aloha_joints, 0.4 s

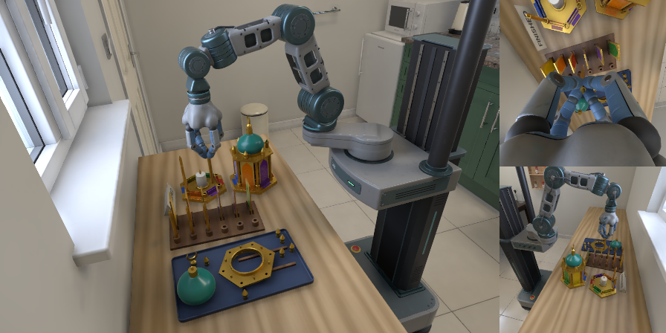R joints 34 -41 15 93 0 72 -109, 583 -44 261, 1 0 -100, -44 90 0, 3, tips 0 -11 156, 12 0 156, 0 11 156, -10 0 157. Torso joints 583. Base. Camera 664 800 730, -20 -82 -54, -96 28 -7
[0.592, -0.714, 0.266, 1.622, -0.008, 1.248, -1.896, 0.02, 0.000, -0.011, 0.156, 0.012, 0.000, 0.156, 0.000, 0.011, 0.156, -0.010, 0.000, 0.157, 0.583, 0.000, 0.000, 0.000]

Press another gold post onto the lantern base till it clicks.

[0.684, -0.593, 0.334, 1.556, -0.001, 1.251, -1.932, 0.00, 0.000, 0.007, 0.145, -0.015, 0.000, 0.138, 0.000, -0.014, 0.139, 0.018, 0.000, 0.138, 0.583, 0.000, 0.000, 0.000]
